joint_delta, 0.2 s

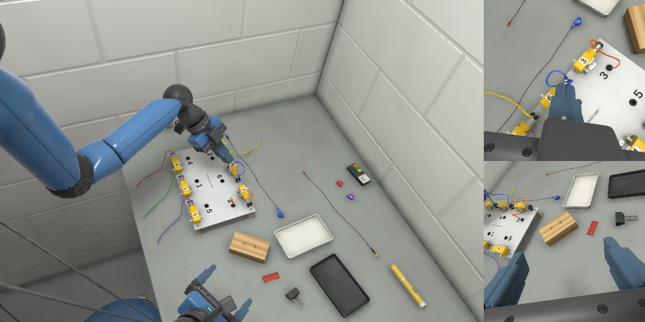R joints -21 -32 117 25 -32 164, 375 -49 163, 67 50 -55, 47 -86 -20, 94. L joints 29 3 93 37 -82 -91, 511 306 133, 47 -41 -78, -82 -54 -21, 0. Torso joints 830. Base. Camera 238 -298 983, 29 54 -79, 92 -38 8

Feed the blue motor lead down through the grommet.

L517476490541535545500 B500500500
